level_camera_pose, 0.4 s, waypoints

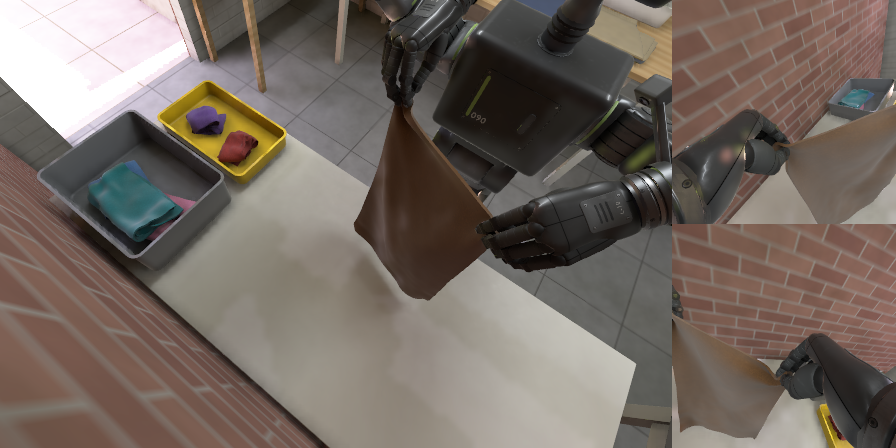R 144 376 403, -2 89 -45, -86 -25 -45, 0, tips 9 47 121, 18 51 124, 3 57 126, -12 46 120, -28 51 109. L 234 375 177, -34 92 17, 88 25 41, 0, tips 14 -49 120, 18 -59 126, 3 -52 123, -12 -49 122, -27 -52 109. Base. Camera 892, 6 90 42, 100 -7 0
R536594351498589455414475455000t500500500i500500500m500500500r500500500l500500500 L559594294466592517588525541000t500500500i500500500m500500500r500500500l500500500 B500500500

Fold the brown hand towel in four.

Rt510526486i501485493m502489494r501499500 Lt506478487i501522491m501505497r500499500
